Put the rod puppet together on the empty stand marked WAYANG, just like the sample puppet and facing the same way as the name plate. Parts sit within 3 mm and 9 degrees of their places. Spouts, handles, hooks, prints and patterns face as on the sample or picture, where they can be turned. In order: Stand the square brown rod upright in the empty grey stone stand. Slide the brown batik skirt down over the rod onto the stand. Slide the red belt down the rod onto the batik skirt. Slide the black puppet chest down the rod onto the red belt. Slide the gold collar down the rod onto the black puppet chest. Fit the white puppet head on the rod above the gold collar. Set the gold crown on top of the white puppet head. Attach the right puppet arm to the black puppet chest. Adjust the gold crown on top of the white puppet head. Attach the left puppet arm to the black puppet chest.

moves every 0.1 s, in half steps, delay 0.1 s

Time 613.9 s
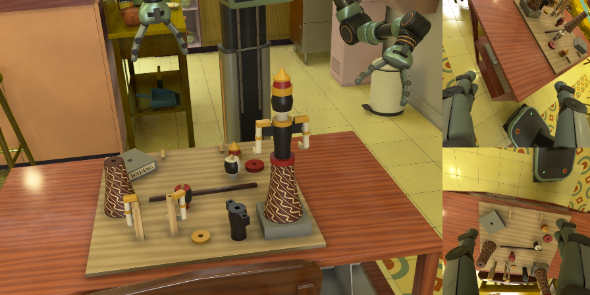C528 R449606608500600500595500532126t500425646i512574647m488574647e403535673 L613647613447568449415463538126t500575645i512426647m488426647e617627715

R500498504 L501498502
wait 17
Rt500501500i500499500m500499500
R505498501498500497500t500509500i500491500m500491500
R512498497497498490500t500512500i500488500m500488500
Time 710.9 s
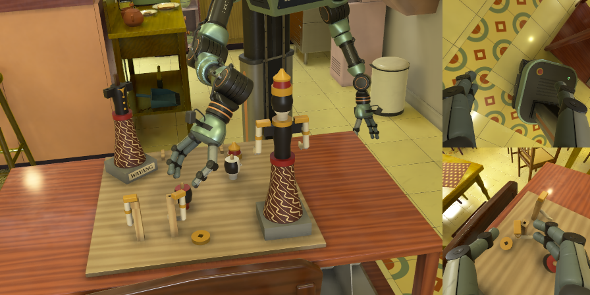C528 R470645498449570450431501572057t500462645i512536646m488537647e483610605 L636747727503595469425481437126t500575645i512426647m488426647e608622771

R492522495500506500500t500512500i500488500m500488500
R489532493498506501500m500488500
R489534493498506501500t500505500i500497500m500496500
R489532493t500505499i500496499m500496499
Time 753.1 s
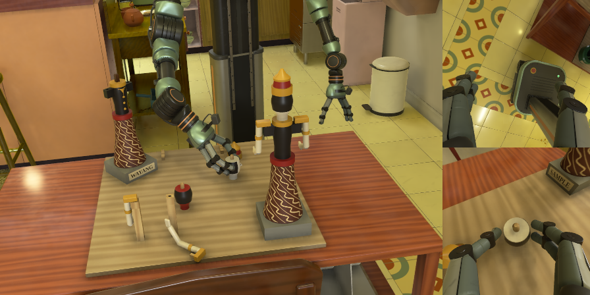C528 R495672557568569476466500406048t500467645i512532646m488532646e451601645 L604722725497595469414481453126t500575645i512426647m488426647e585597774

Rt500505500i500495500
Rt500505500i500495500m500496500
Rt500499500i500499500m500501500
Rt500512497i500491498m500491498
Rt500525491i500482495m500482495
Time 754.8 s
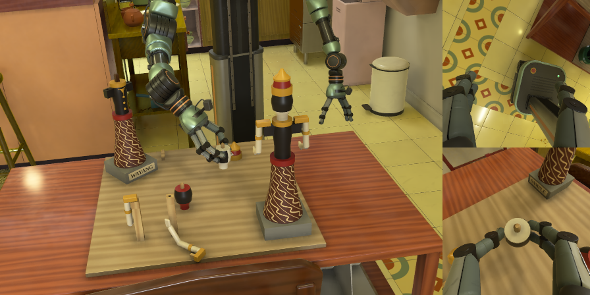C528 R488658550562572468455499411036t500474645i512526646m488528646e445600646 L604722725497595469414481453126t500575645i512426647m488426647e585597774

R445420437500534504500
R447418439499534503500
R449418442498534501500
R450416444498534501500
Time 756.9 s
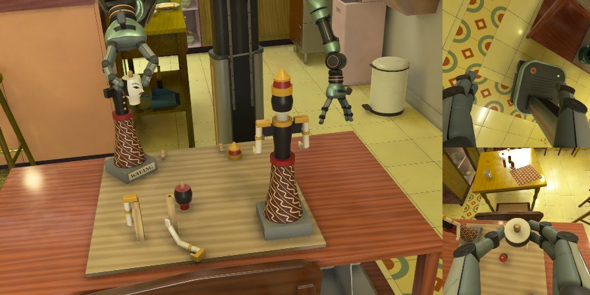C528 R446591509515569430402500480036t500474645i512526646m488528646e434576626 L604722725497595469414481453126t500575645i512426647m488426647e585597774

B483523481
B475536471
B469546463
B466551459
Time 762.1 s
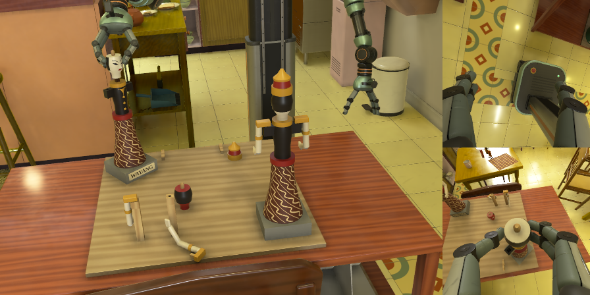C528 R423599576499569428400500501036t500474645i512526646m488528646e436578694 L634722741490595470406481473126t500575645i512426647m488426647e627597793

R498520501
R501518502
hold
hold
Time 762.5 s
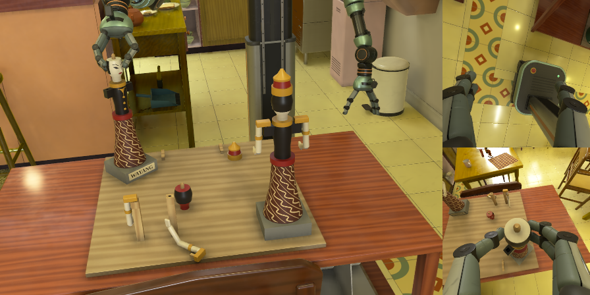C528 R423602576499569428400500501036t500474645i512526646m488528646e436579695 L634722741490595470406481473126t500575645i512426647m488426647e627597793

hold
hold
R498510501
R497512502
hold
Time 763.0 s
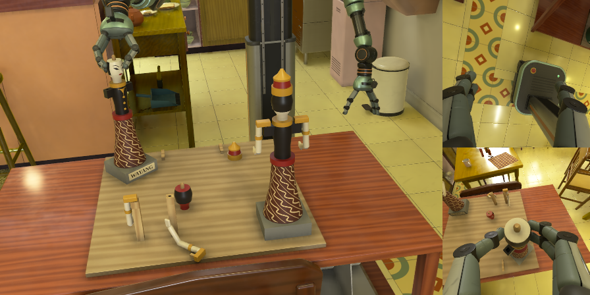C528 R423602576499569428400500501036t500474645i512526646m488528646e436579695 L634722741490595470406481473126t500575645i512426647m488426647e627597793

hold
R498512501
hold
R498510501
R499506503
R501500502500500500500
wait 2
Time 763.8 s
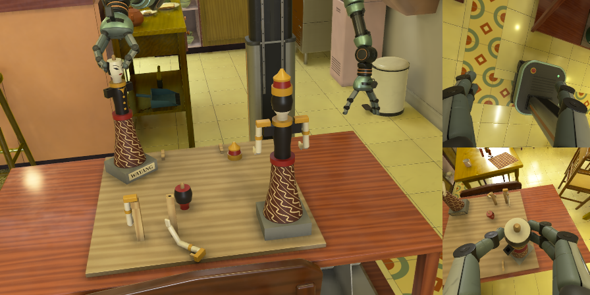C528 R423602576499569428400500501036t500474645i512526646m488528646e436579695 L634722741490595470406481473126t500575645i512426647m488426647e627597793

hold
Rt500523492i500479493m500479493
Rt500508498i500493498m500492498
Rt500499500i500501500m500501500
Rt500498500i500502500m500502500
Rt500497500i500503500m500503500
Rt500497500i500504500m500504500
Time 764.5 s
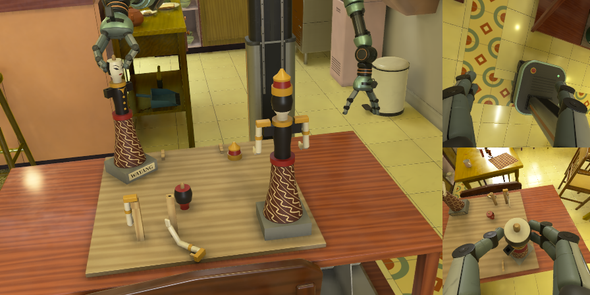C528 R423602576499569427400500501040t500471645i512528646m488530646e436579695 L634722741490595470406481473126t500575645i512426647m488426647e627597793

Rt500491500i500509500m500508500
Rt500493500i500507500m500505500
hold
hold
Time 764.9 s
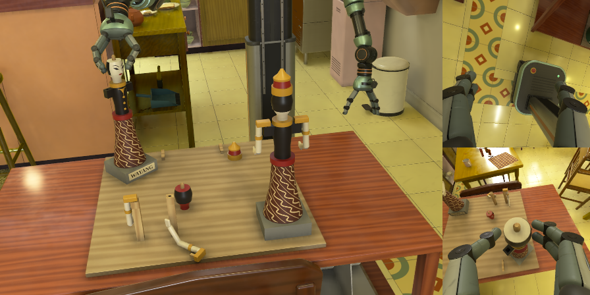C528 R423603576499569428400500501051t500466645i512534647m488535646e436579695 L634722741490595470406481473126t500575645i512426647m488426647e627597793

hold
hold
R500482512
R501468521
R505456535
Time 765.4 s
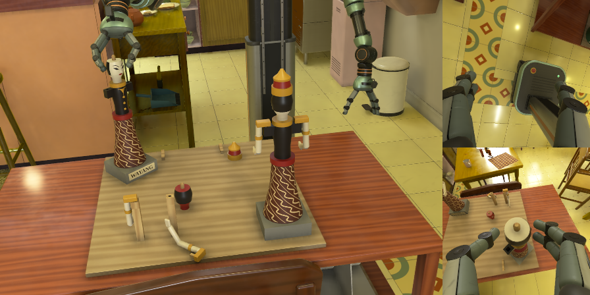C528 R423602576499569428400500501056t500463645i512536646m488536646e436579696 L634722741490595470406481473126t500575645i512426647m488426647e627597793

R513456544501498502500
R539476556500498504500
R566508563501498506500
R584542557501500506500
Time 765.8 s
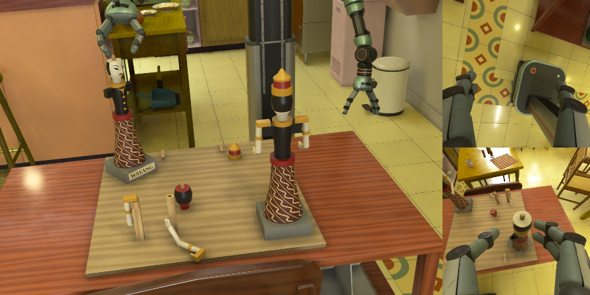C528 R426595584499569428400498500056t500463645i512536646m488536646e428575703 L634722741490595470406481473126t500575645i512426647m488426647e627597793

R587558543501500506500
R589572530502498503500
R588576521502498503500
R585576516502498503500
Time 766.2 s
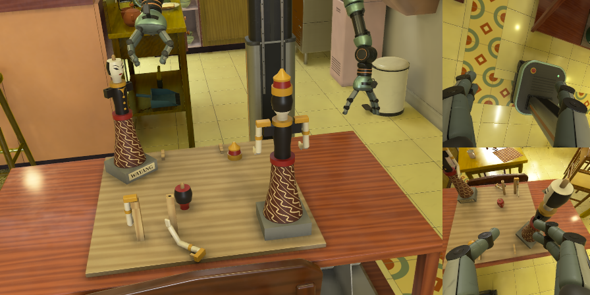C528 R443606594496570428400494500056t500463645i512536646m488536646e431583711 L634722741490595470406481473126t500575645i512426647m488426647e627597793

R583576513500498504500
R582578508500498504500
R581580507500498504500
R582580504502498503500
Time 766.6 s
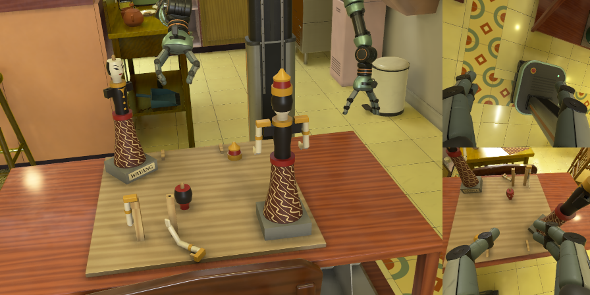C528 R460622596495570429400491499056t500463645i512536646m488536646e449599714 L634722741490595470406481473126t500575645i512426647m488426647e627597793

R583580501502498503500
R581578498500498504500
R581582495500498504500
R581582495500498504500
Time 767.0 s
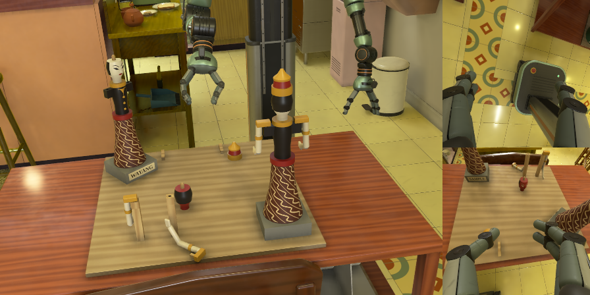C528 R478641596494570429401488497056t500463645i512536646m488536646e471609715 L634722741490595470406481473126t500575645i512426647m488426647e627597793

R580578493500496504500
R574574495502496503500
R564562494502498503500
R546544498499498503500
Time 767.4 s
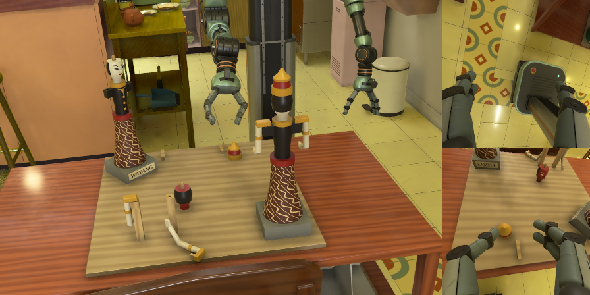C528 R494657594493571430401485495056t500463645i512536646m488536646e489611714 L634722741490595470406481473126t500575645i512426647m488426647e627597793

R529526501
R509508504
R502502503500500500500
hold
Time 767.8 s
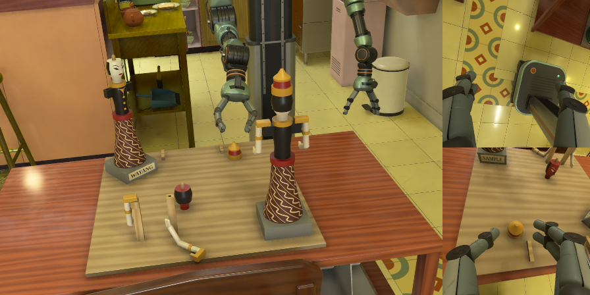C528 R500662594493571430402484494056t500463645i512536646m488536646e495611713 L634722741490595470406481473126t500575645i512426647m488426647e627597793

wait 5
R498498501
R496500500
hold
hold
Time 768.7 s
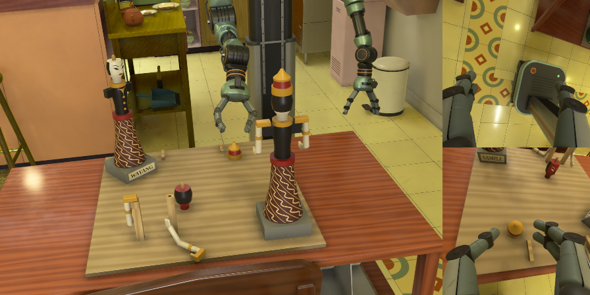C528 R499662594492571430402484494056t500463645i512536646m488536646e494611713 L634722741490595470406481473126t500575645i512426647m488426647e627597793

hold
R498508497t500502500i500498500m500498500
R498520492t500508499i500494499m500494499
R498534485t500503500i500498500m500498500
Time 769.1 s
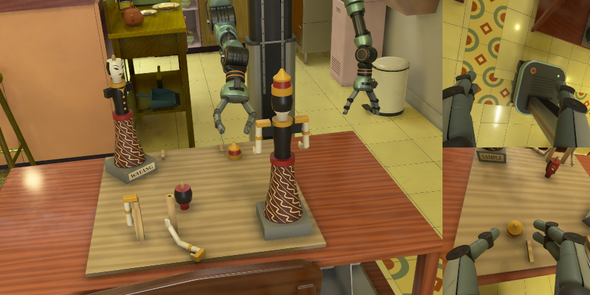C528 R499664593492571430402484494055t500464645i512536646m488535646e494611713 L634722741490595470406481473126t500575645i512426647m488426647e627597793

R497542480t500499500m500500501
R496540481m500502501
R496532486
R498524489t500499501
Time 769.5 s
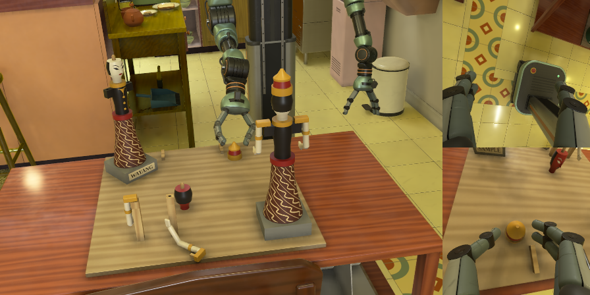C528 R498672589492571430402484494052t500465645i512534646m488534647e494609707 L634722741490595470406481473126t500575645i512426647m488426647e627597793

R499520494
R498510497
hold
R500498500
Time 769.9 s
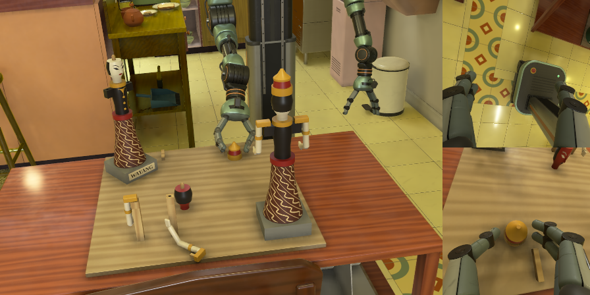C528 R498676588492571430402484494053t500464646i512534646m488534647e494607703 L634722741490595470406481473126t500575645i512426647m488426647e627597793

hold
Rt500505500i500496500m500496500
Ri500495500m500495500
Rt500506500m500495500
Rt500506500i500495500m500495500
Rt500506500i500495500m500495500
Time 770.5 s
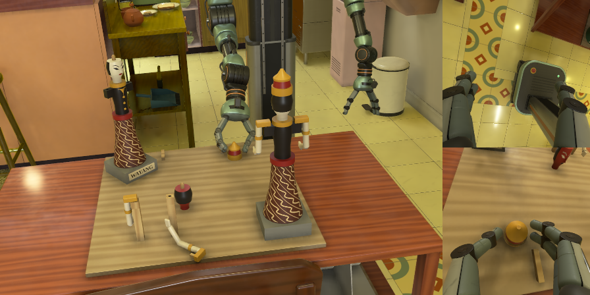C528 R498676588492571430402484494046t500468646i512531646m488531647e494607703 L634722741490595470406481473126t500575645i512426647m488426647e627597793

Rt500506500i500495500m500495500
Rt500506500i500495500m500495500
Rt500506500i500495500m500495500
Rt500506500i500495500m500495500
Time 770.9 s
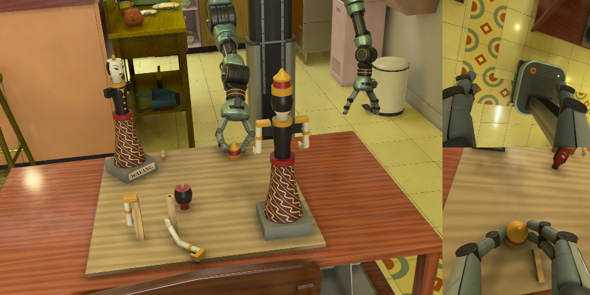C528 R498676588492571430402484494033t500475646i512525646m488526647e494607703 L634722741490595470406481473126t500575645i512426647m488426647e627597793

Rt500507498i500496499m500495499
Rt500519492i500487496m500486495
Rt500529485i500478492m500477491
Rt500532483i500475490m500474489
Ri500475490m500473489
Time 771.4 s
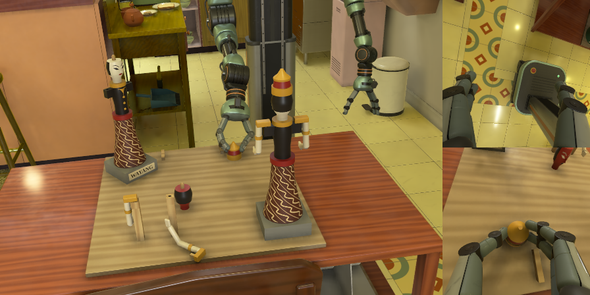C528 R498676588492571430402484494026t500480645i512523646m488523647e494607703 L634722741490595470406481473126t500575645i512426647m488426647e627597793

hold
Ri500475490
hold
R499496503
R498482501
R497464499
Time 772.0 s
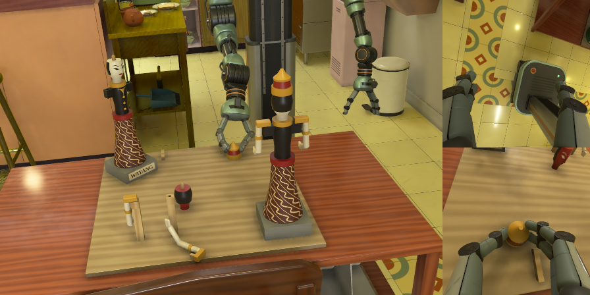C528 R498675588492571430402484494025t500480645i512522646m488523647e494607703 L634722741490595470406481473126t500575645i512426647m488426647e627597793

R488440496500502500500
R475424494
R461410486500502500500
R450402479500502500500
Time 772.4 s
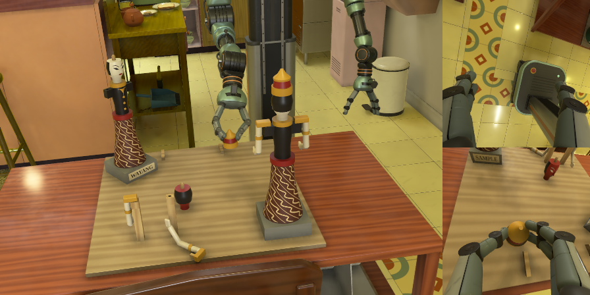C528 R495663587492571430401484495025t500480645i512522646m488523647e493608705 L634722741490595470406481473126t500575645i512426647m488426647e627597793

R442400474500504500500
R438402475
R436410476500502500500
R433406475500502500500
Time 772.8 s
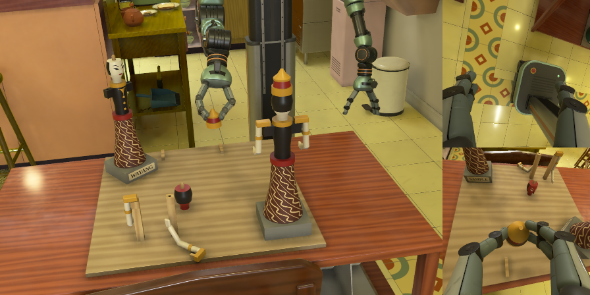C528 R485646582491571430401484497025t500480645i512522646m488523647e485607702 L634722741490595470406481473126t500575645i512426647m488426647e627597793

R433410475500504500500
R431408474
R431412474
R428410474500502500500
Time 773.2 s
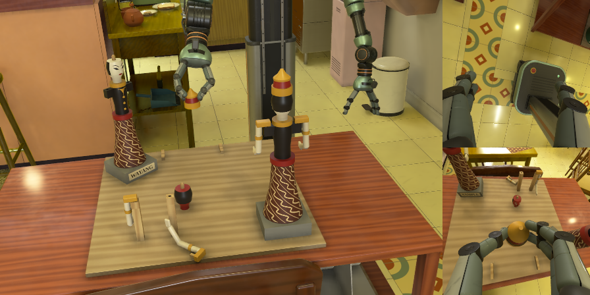C528 R470625576489571431401484499025t500480645i512522646m488523647e474602695 L634722741490595470406481473126t500575645i512426647m488426647e627597793

R427414476
R425416477500502500500
R425416480500502500500
R424414478498504501500
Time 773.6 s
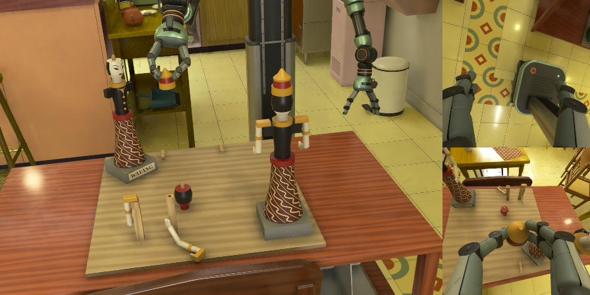C528 R455608571489571431401484500025t500480645i512522646m488523647e462593687 L634722741490595470406481473126t500575645i512426647m488426647e627597793

R420416481
R420420483
R419426490500502500500
R423434497
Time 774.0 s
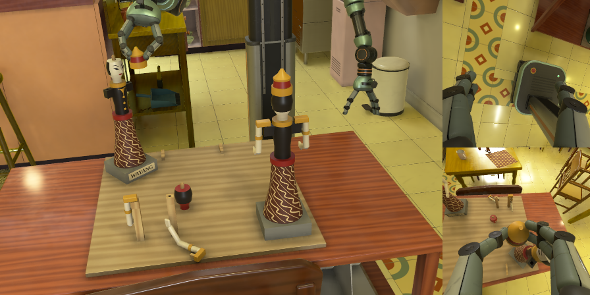C528 R438591566487571431401484501025t500480645i512522646m488523647e453582681 L634722741490595470406481473126t500575645i512426647m488426647e627597793

R438452505
R460468511498502501500
R480484510t500530485m500472488
hold
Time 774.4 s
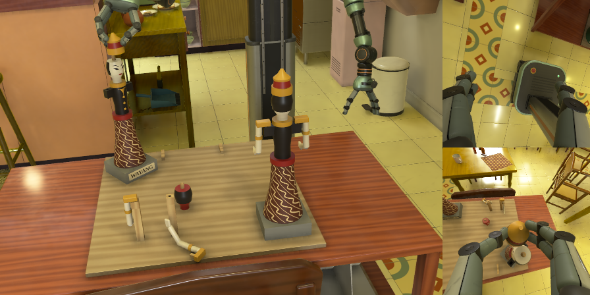C528 R427583567486571431401484503025t500480645i512522646m488523647e447574679 L634722741490595470406481473126t500575645i512426647m488426647e627597793

hold
hold
hold
hold
hold
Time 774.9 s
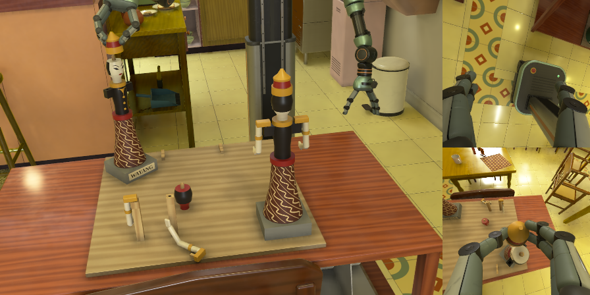C528 R427583567486571431401484503025t500480645i512522646m488523647e446574680 L634722741490595470406481473126t500575645i512426647m488426647e627597793

hold
R502496503
R505496504
hold
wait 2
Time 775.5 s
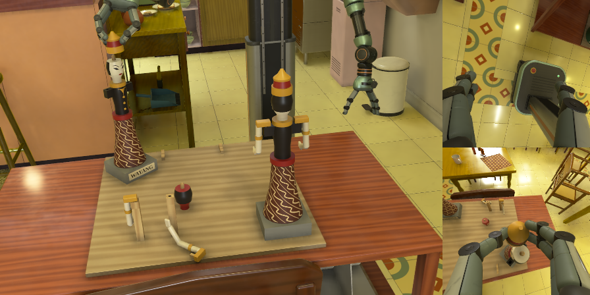C528 R427583568486571431401483503025t500480645i512522646m488523647e446574680 L634722741490595470406481473126t500575645i512426647m488426647e627597793

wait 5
R495498515
R490502530501500502500
R483506541499500503500
R482508544499500503500
R486514534
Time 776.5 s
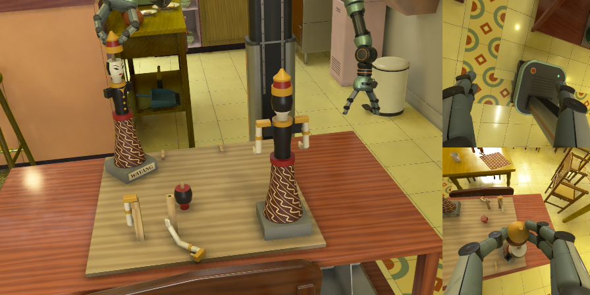C528 R425583572485571431402482503025t500480645i512522646m488523647e442575684 L634722741490595470406481473126t500575645i512426647m488426647e627597793

R494516518
R499512505
hold
hold
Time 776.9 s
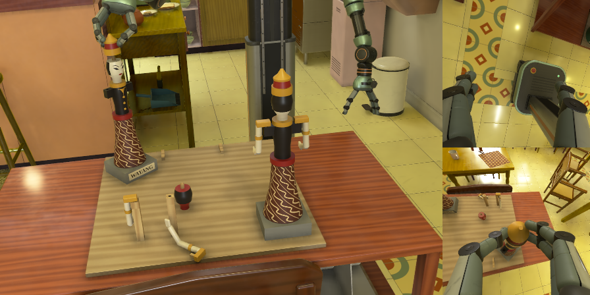C528 R423587576485570431402482503025t500480645i512522646m488523647e439576689 L634722741490595470406481473126t500575645i512426647m488426647e627597793

R502496503
hold
R502502503
R502506503
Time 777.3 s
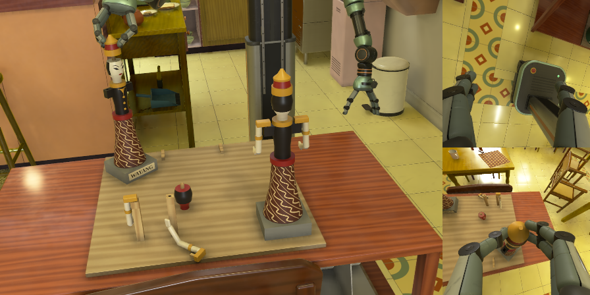C528 R423587576485570431402482503025t500480645i512522646m488523647e438576690 L634722741490595470406481473126t500575645i512426647m488426647e627597793

R502508503
R501506502
R499508503t500529486i500474489
R499510503
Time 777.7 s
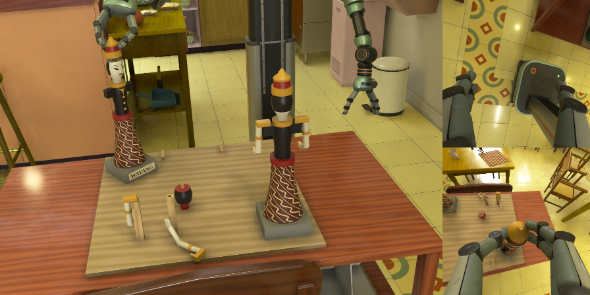C528 R423588576485570431402482503025t500480645i512522646m488523647e438577690 L634722741490595470406481473126t500575645i512426647m488426647e627597793

R499512503
R501514502
R501516502
R500516500
